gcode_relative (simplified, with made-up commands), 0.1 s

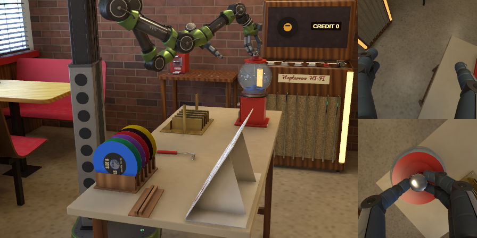R 761 67 387, 21 -27 -94, -77 -64 1, 18, tips 0 -18 144, 12 18 147, -12 17 147. L 599 503 311, 73 10 -67, 14 -99 0, 126, tips 0 74 145, 12 -72 147, -12 -72 147. Base. Camera 420 -2177 690, -3 96 -28, 100 2 -2

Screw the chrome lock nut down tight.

T1 G91 G1 X0.0 Y0.0 Z0.0 A0.0 B0.0 C0.0 S2.9
T1 M100 (thumb) 0.0 -6.3 3.8
T1 M100 (index) 0.0 4.5 2.6
T1 M100 (middle) 0.0 4.1 1.6
